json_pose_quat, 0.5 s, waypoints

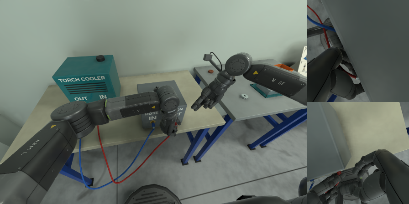R 393 -250 162, -35 71 -61, 48 -42 -77, 24, tips 15 27 124, 24 66 126, 6 66 125, -10 40 66, -21 39 60. L 372 -173 57, 11 -71 -70, 25 -66 71, 19, tips 15 -29 124, 24 -64 125, 6 -64 125, -10 -40 67, -21 -39 60. Base. Head -9 46. Camera 80 -16 561, 68 -10 -73, -15 -99 0
{"right": {"position": [0.393, -0.250, 0.162], "rotation": [0.438, -0.842, -0.310, 0.045], "gripper": 0.024, "thumb": [0.015, 0.027, 0.124], "index": [0.024, 0.066, 0.126], "middle": [0.006, 0.066, 0.125], "ring": [-0.010, 0.040, 0.066], "little": [-0.021, 0.039, 0.060]}, "left": {"position": [0.372, -0.173, 0.057], "rotation": [0.388, 0.911, 0.140, 0.002], "gripper": 0.019, "thumb": [0.015, -0.029, 0.124], "index": [0.024, -0.064, 0.125], "middle": [0.006, -0.064, 0.125], "ring": [-0.010, -0.040, 0.067], "little": [-0.021, -0.039, 0.060]}, "base": [0.000, 0.000, 0.000], "head": [-0.151, 0.798]}

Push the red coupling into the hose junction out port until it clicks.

{"right": {"position": [0.456, -0.234, 0.192], "rotation": [0.324, -0.830, -0.453, 0.032], "gripper": 0.023, "thumb": [0.015, 0.028, 0.124], "middle": [0.006, 0.065, 0.125], "ring": [-0.010, 0.040, 0.065]}, "left": {"position": [0.371, -0.173, 0.057], "rotation": [0.389, 0.919, 0.054, 0.032], "thumb": [0.015, -0.030, 0.124], "ring": [-0.011, -0.040, 0.069], "little": [-0.022, -0.039, 0.059]}}
